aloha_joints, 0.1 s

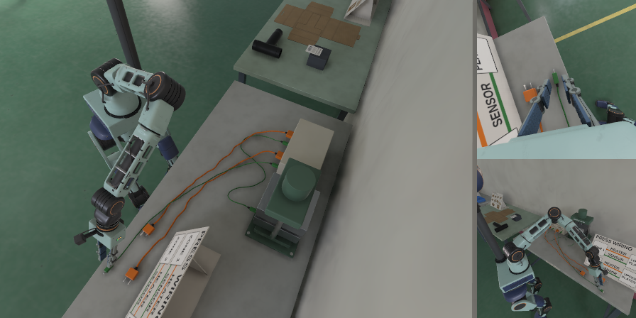R joints -13 63 -62 101 66 36 -1, 496 -362 66, 11 -40 -91, -96 -27 0, 29. Torso joints 381. Base. Camera 923 -224 1071, -37 40 -84, 66 74 6
[-0.222, 1.104, -1.084, 1.770, 1.150, 0.620, -0.017, 0.21, 0.381, 0.000, 0.000, 0.000]

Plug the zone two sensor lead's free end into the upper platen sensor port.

[-0.217, 1.112, -1.081, 1.761, 1.151, 0.621, -0.010, 0.21, 0.381, 0.000, 0.000, 0.000]
